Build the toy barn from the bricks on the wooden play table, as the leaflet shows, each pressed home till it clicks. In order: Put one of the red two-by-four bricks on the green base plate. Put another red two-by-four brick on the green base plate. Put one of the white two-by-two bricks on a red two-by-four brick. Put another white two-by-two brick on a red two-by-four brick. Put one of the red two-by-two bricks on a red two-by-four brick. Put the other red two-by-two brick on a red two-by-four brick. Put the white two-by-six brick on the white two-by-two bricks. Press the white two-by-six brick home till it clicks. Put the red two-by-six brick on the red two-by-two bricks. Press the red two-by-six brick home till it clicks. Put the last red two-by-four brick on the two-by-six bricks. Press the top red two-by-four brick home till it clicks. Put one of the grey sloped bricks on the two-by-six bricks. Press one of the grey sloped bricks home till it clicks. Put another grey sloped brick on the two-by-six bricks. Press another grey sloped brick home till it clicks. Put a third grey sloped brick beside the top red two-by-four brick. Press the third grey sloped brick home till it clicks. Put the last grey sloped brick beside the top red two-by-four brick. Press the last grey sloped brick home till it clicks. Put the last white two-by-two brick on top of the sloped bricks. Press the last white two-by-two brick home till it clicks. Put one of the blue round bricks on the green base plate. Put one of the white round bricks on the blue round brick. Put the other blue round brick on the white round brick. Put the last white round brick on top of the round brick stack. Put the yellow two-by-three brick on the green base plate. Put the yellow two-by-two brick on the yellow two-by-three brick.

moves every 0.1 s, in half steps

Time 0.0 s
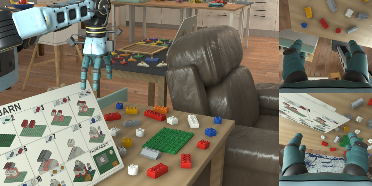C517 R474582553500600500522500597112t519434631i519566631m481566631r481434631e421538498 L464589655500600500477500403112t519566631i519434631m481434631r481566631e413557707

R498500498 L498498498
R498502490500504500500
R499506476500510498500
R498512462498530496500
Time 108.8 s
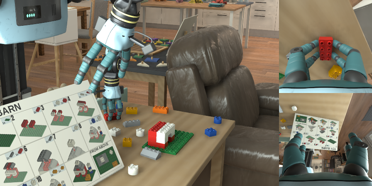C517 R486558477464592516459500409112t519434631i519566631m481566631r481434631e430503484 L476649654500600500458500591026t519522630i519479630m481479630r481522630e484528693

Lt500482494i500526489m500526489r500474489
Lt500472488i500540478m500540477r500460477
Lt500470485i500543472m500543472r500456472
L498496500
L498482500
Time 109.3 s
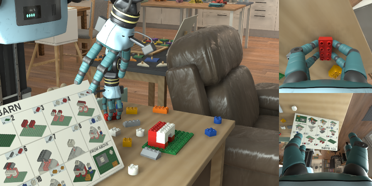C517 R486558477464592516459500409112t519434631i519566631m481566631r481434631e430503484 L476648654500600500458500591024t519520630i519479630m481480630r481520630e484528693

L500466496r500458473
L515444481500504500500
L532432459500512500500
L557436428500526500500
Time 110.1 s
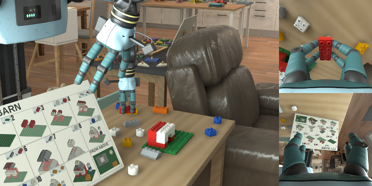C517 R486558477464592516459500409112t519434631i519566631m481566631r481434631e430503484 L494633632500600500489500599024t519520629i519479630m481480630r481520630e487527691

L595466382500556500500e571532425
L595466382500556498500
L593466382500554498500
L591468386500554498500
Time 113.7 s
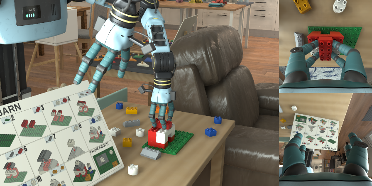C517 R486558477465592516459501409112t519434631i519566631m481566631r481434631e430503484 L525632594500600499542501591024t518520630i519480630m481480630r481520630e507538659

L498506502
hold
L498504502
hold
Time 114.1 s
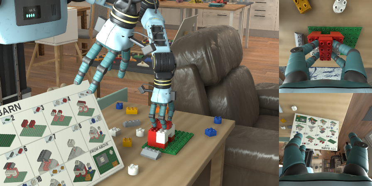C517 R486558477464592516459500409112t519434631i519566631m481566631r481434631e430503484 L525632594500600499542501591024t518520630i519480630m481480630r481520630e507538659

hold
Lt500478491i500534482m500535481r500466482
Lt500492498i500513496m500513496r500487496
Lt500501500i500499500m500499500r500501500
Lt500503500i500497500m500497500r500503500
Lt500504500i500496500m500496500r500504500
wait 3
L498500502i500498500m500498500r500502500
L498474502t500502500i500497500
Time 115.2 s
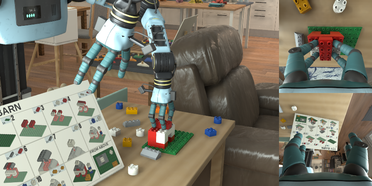C517 R486558477464592516459500409112t519434631i519566631m481566631r481434631e430503484 L525632594500600499542501591033t519525630i519475630m481475630r481525630e507538659

L498448502m500498500r500502500e503474512
L498448500i500498501m500498501r500502501
Lt500502501r500502501
L496490500502500500500t500497500i500507499m500507499r500494499
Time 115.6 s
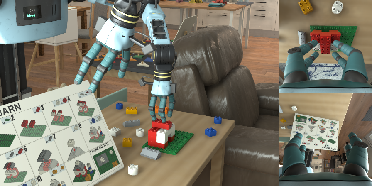C517 R486558477464592516459500409112t519434631i519566631m481566631r481434631e430502484 L525625594500600499542501591037t519527630i519473631m481473631r481527631e507535661

Lt500499501i500502500m500502500r500498500
Lt500493499i500511498m500511497r500489498
L498500500t500501501i500499501m500499501r500501501
Lt500497501i500503501m500503501r500497501
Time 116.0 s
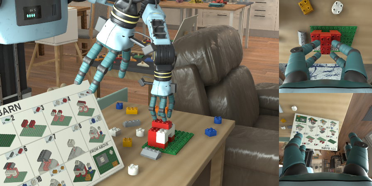C517 R486558477464592516459500409112t519434631i519566631m481566631r481434631e430502484 L525625594500600500542500591028t519523631i519479630m481479630r481521630e508535661

Lt500497501i500502501m500502501r500498501
hold
Lt500495500i500504500m500504500r500496500
Lt500495500i500504500m500504500r500496500
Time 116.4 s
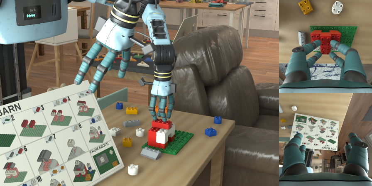C517 R486558477464592516459500409112t519434631i519566631m481566631r481434631e430502484 L524625594500600500542500591020t519518631i519482631m481482631r481518631e508535661

Lt500495500i500504500m500504500r500496500
Lt500495500i500504500m500504500r500496500
Lt500495500i500504500m500504500r500496500
Lt500495500i500504500m500504500r500496500
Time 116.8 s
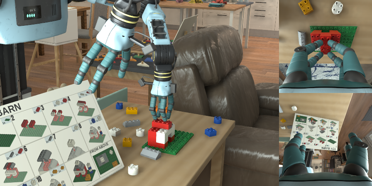C517 R486558477464592516459500409112t519434631i519566631m481566631r481434631e430502484 L524625594500600500542500591010t519513631i519486631m481487631r481514631e508535661

Lt500497500i500504500m500504500r500496500
Lt500494498i500508497m500508497r500492497
Lt500499500i500502500m500502500r500498500
L498500500t500501500m500500501r500500501
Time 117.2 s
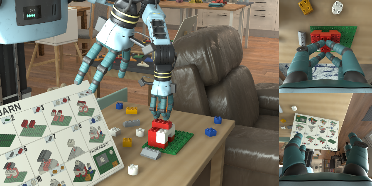C517 R486558477464592516459500409112t519434631i519566631m481566631r481434631e430502484 L525625594500600500542500591000t518508631i519492630m481492630r481508630e508535661

L498506500
L498514500
L498520502
L498522502
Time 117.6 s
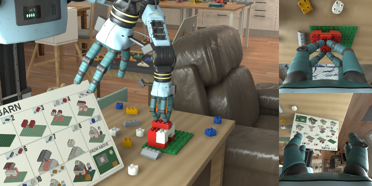C517 R486557477465592516459500409112t519434631i519566631m481566631r481434631e430502484 L524626594500600500542500591002t519510631i519491631m481491631r481509631e508535660

L498528502
L498532502t500500501
Li500499501
L498528502t500499500i500502500m500503499r500497499
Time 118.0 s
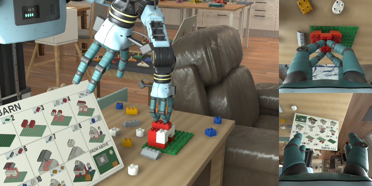C517 R485558477465592517459501409112t519434631i519566631m481566631r481434631e430503484 L524627594501600500542500591002t519510630i519491630m481491631r481509631e508536660

Lt500496498i500507497m500508497r500492497
Lt500494497i500510495m500511495r500489495
Lt500493497i500511495m500511495r500489495
Lt500493497i500512494m500513494r500486493
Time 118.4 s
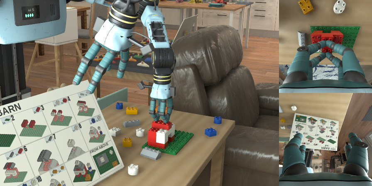C517 R485558476465592517459501409112t519434631i519566631m481566631r481434631e431503484 L524628593500600499542500591000t519507629i519496627m481496628r481507629e508537659

L500514506t500490496i500514493m500515493r500482491
L500498504t500489496i500515493m500516492r500481490
L500484502
L498470502
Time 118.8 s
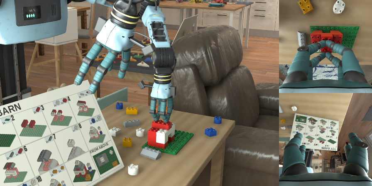C517 R486558477464592516459500409112t519434631i519566631m481566631r481434631e430503484 L525627594500600500542500591000t519506629i519495628m481495628r481506629e508536660

L492460490500508500500t500495497i500511494m500512494r500487493
L483454471500524500500t500513502i500490502m500491502r500508501
L478466457500546500500t500530504i500465504m500465504r500534503
L478486449502568500500t500535503i500456503m500457503r500542502
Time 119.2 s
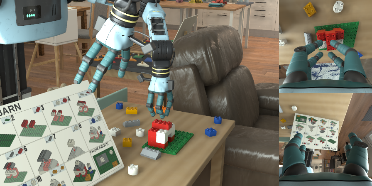C517 R486557477465592516459500409112t519434631i519566631m481566631r481434631e430502484 L522621589500600500556500583032t519526633i519478632m481478632r481523632e509534659

L478506451502582500500t500530499m500465500e514502449
L478518453500590500500t500517498e512504446
L478520455500594500500
L478518455500594500500r500503499
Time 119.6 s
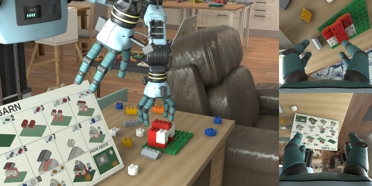C517 R486558477464592516459500409112t519434631i519566631m481566631r481434631e430502484 L519623581500600500590500544080t519548631i519452632m481452631r481548632e511535651

L478518455500594500500
L478520455500592500500
L478520455498594500500
L480520453498594500500
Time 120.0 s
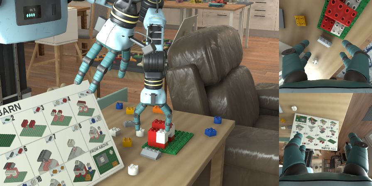C517 R486558477464592516459500409112t519434631i519566631m481566631r481434631e430502484 L516627573500600500600500491081t519549631i519451631m481451631r481549631e511537643

L480524457498588500500e500508446
L482530461500578500500
L485534471500558498500
L491534484500534498500
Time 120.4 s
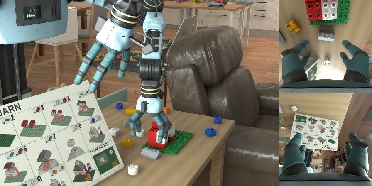C517 R486558477464592516459500409112t519434631i519566631m481566631r481434631e430502484 L513632567500600501587501451081t519549631i519451631m481451631r481549631e511539634

L494526494
hold
L498506502498500500500
hold
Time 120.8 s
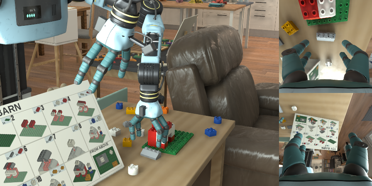C517 R486558477464592516459500409112t519434631i519566631m481566631r481434631e430502484 L513635566500600500585500448081t519549631i519451631m481451631r481549631e510540632

hold
hold
L498510500500504500500
L498524500500508500500
L498542500500510500500
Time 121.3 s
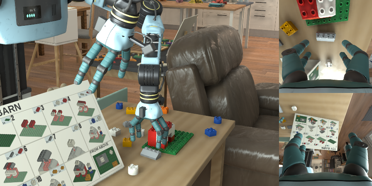C517 R486558477464592516459500409112t519434631i519566631m481566631r481434631e430502484 L513636566500600500584500446081t519549631i519451631m481451631r481549631e510541632

L498552500500510500500
L498554502
L498548502t500496500i500504500m500504500r500496500
L498536502t500493500i500510500m500512500r500489500
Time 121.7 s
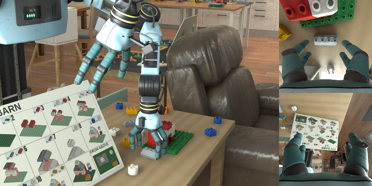C517 R486558477464592516459500409112t519434631i519566631m481566631r481434631e430502484 L513645566499600500582501443080t519548631i519452631m481452631r481548631e508546629

L498524502t500497500i500503500m500503500r500497500
L498514502t500491500i500512500m500513500r500487500
Lt500501500i500498500m500497500r500503500
hold
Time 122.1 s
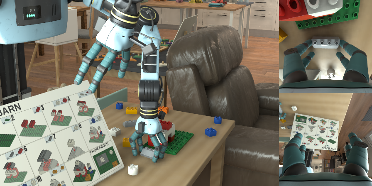C517 R486558477464592516459500409112t519434631i519566631m481566631r481434631e430502484 L513648566500600500582500443064t519540631i519461632m481461631r481539631e507548628

Lt500495500i500504500m500505500r500495500
Lm500505500r500495500
Lt500495500i500509500
Lt500501500i500499500m500505500r500495500
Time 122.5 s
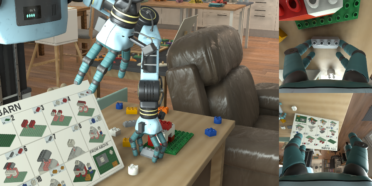C517 R486558477464592517459500409112t519434631i519566631m481566631r481434631e430502484 L513649566500600500582500443061t519538631i519461632m481463631r481538631e507548628

Lt500494499i500508499m500509499r500491499
Lt500479496i500528493m500528493r500472493
Lt500468491i500546483m500542483r500458483
hold
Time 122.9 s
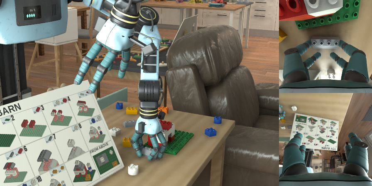C517 R486558477464592516459500409112t519434631i519566631m481566631r481434631e430502484 L513649566500600500582500443057t519536630i519463631m481487626r481513626e507548628

L498496502t500476495i500537489m500511496r500489496
L498482502t500484497i500527493m500493504r500507504
L500464504t500490499i500519497m500485506r500515506
L503434512500496500500t500493500i500514498m500482506r500518506
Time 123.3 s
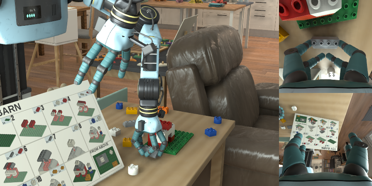C517 R486558477464592517459501409112t519434631i519566631m481566631r481434631e430502484 L513646566500600500582500443058t519536630i519462631m481489626r481511626e507547629

L509410528500488500500t500495500i500510499m500484504r500516504e526446547
L518394551500480500500t500496500i500507499m500487502r500513502
L525392571500476500500t500497500i500505499m500491501r500509501
L529406575500476500500t500496500i500507500m500495501r500505501
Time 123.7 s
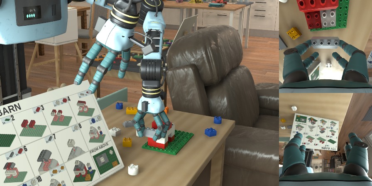C517 R486558477464592517459501409112t519434631i519566631m481566631r481434631e430502484 L515630573501600499587499450059t519537631i519461631m481472630r481528630e512537640

L525428569502480502500t500493500i500512499m500503500r500497500
L518468549t500488499i500519498m500511498r500488498
L509502526502494502500t500485498i500524496m500516496r500484496
L502520510t500487498i500522496m500510497r500490497
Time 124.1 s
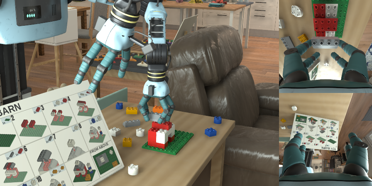C517 R486558477464592516459500409112t519434631i519566631m481566631r481434631e430503484 L519622582500600499591500458058t519536631i519462631m481477630r481523630e511533650

L500518504t500486498i500520497m500504499r500496499
L498510502t500489499i500516498m500496502r500504502
Lt500491499i500513498m500493502r500508502
Lt500493499i500511499m500491502r500509502
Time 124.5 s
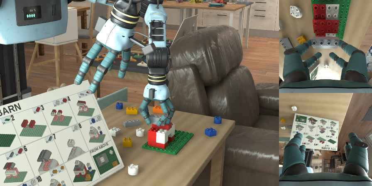C517 R486558477464592516459500409112t519434631i519566631m481566631r481434631e430502484 L519625582500600500591500458058t519536631i519462631m481481629r481520629e511534650

Lt500494500i500509500m500492502r500508502
Lt500495500i500508500m500493501r500506501
Lm500496501
Lt500492499i500514498m500502499r500498499
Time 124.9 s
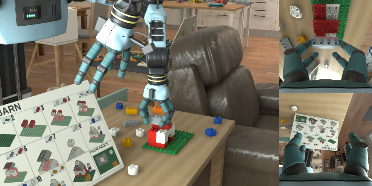C517 R486558477464592516459500409112t519434631i519566631m481566631r481434631e430502484 L519625582500600500591500458059t519536631i519461631m481472630r481528631e511534650

Lt500489499i500518498m500507499r500493499
Lt500488498i500520497m500510498r500491498
Li500518498m500506499r500494499
Lt500491499i500515498m500500499r500501500
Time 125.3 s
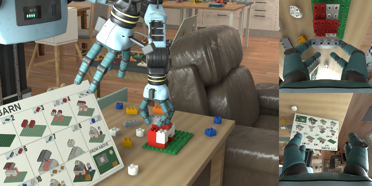C517 R486558477464592516459500409112t519434631i519566631m481566631r481434631e430502484 L519625582500600500591500458058t519536631i519461631m481480629r481520629e511534650

L500500502t500493499i500512499m500495501r500505501
L502502502t500494499i500510499m500493501r500507501
L504506504t500495499i500509499m500493501r500506501
L502510504t500495500i500508499m500495501r500505501
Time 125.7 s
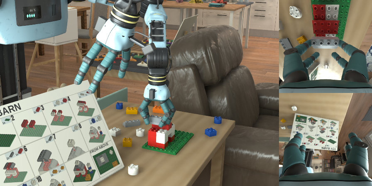C517 R486558477464592516459500409112t519434631i519566631m481566631r481434631e430502484 L520626583500600500591500458059t519536631i519461631m481474630r481526630e511534650

L500514502t500493500i500512499m500500501r500500501
L500518502t500490499i500516498m500505499r500495499
L500518502t500488498i500519497m500509498r500491498
L500516504t500489499i500518498m500506499r500494499
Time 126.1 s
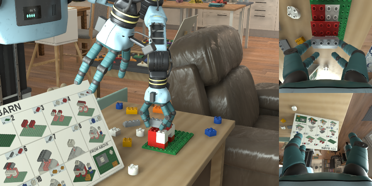C517 R486558477464592516459500409112t519434631i519566631m481566631r481434631e430502484 L520629583500600500591500458058t519536631i519461631m481477630r481524630e511535649

L500512504t500491499i500515499m500501500r500499500
L498510504t500493500i500512499m500496501r500504501
L498508502t500494500i500510499m500494501r500506501
L498508502t500495500i500509500m500494501r500506501
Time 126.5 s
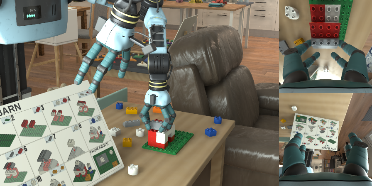C517 R486558477464592516459500409112t519434631i519566631m481566631r481434631e430502484 L520631583500600500591500458059t519536631i519461631m481476630r481524630e511536649

L498508502t500495500i500508500m500495501r500505501
L498508502t500494499i500510499m500499500r500501500
L498508500t500491499i500516498m500504499r500496499
L498508500t500489498i500519497m500508498r500493498
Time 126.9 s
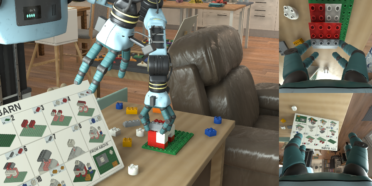C517 R486558477464592516459500409112t519434631i519566631m481566631r481434631e430502484 L520632583500600500591500458059t519536631i519461631m481473630r481527630e511537648

Li500517498m500506499
L500508502t500491499i500515499m500502500r500498500
Lt500493500i500512499m500497501r500503501
L498506502t500494500i500510499m500494501r500505501
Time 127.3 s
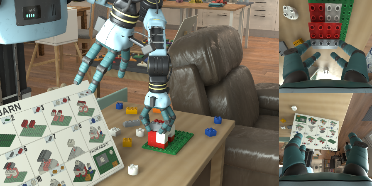C517 R486558477465592516459500409112t519434631i519566631m481566631r481434631e430503484 L520632583500600500591500458058t519536631i519461631m481478630r481523630e511537648

Lt500495500i500509500m500494501r500506501
Lt500496500i500508500m500495501r500505501
L498504502498500502500i500507500
Lt500499500i500503500m500501500r500499500
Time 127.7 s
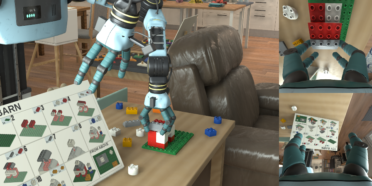C517 R486558477464592516459500409112t519434631i519566631m481566631r481434631e430503484 L520633583500600500591500458059t519536631i519461631m481472631r481528631e511537648

Lt500501500i500499500
Lt500503500i500497500m500499499r500500499
L498500500t500505500i500495500m500496500r500504500
Lt500510500i500490500m500484500r500516500
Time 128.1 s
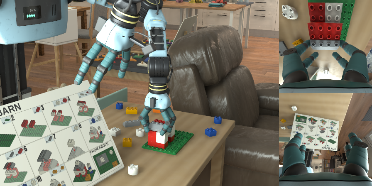C517 R486558477464592516459500409112t519434631i519566631m481566631r481434631e430503484 L520633583499600500591501458065t519539631i519458631m481472630r481528630e511537648

Lt500505500i500495500m500485501r500515501
Li500501500
L498494502i500503500m500494500r500506500
L498470502
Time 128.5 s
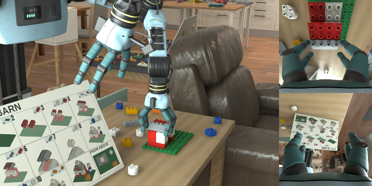C517 R486558477464592516459500409112t519434631i519566631m481566631r481434631e430502484 L520633583499600500591501458074t519545631i519455631m481457631r481542631e511537648

L498444500e506470510
L498446498
L494468496t500496500i500504500m500503500r500497500
L494490496502500498500t500495500i500508500m500509500r500492500
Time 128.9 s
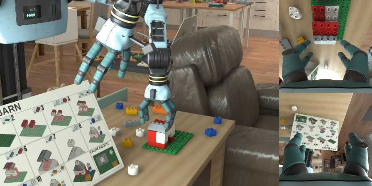C517 R486558477464592516459500409112t519434631i519566631m481566631r481434631e430502484 L520626583499600499591500458071t519544631i519456631m481457631r481544631e511533650

L494500496t500497500i500503500m500502500r500498500
hold
L496500498m500498500r500502500
hold
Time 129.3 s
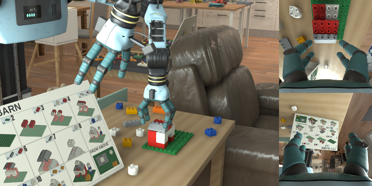C517 R486558477464592516459500409112t519434631i519566631m481566631r481434631e430502484 L519626582500600500591500458065t519541631i519460631m481459631r481541631e511533649

Lt500495500i500505500m500505500r500495500
Lt500488500i500512500m500512500r500488500
Lt500488500i500512500m500512500r500488500
Lt500488500i500512500m500512500r500488500
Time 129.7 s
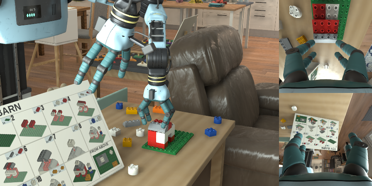C517 R486558477464592516459500409112t519434631i519566631m481566631r481434631e430502484 L519626582500600500591500458047t519531631i519468631m481468631r481532631e511533649

Lt500488500i500512500m500512500r500488500
Lt500490500i500512500m500511500r500488500
Lt500493498i500512497m500512497r500488497
Lt500497500i500504500m500503500r500497500
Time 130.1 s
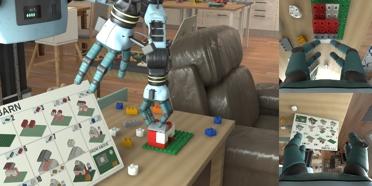C517 R486558477464592516459500409112t519434631i519566631m481566631r481434631e430502484 L519626582500600500591500458021t519518631i519481631m481481631r481519631e511533649

L498500502t500493498i500511497m500510497r500490497
L498508502t500485494i500522490m500521491r500479491
L498516502t500501501i500498501m500499501r500501501
L498520500
